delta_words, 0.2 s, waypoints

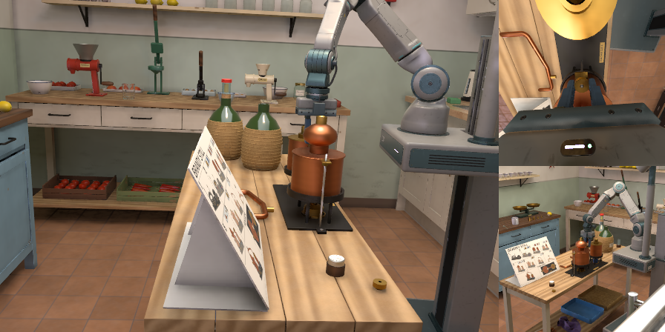R 201 263 1366, 0 100 0, 100 0 9, 25. Base. Camera 1231, 1 25 97, 100 -5 0

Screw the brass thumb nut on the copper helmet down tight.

R left 1 away 1 cw 16 close 4 B500500500
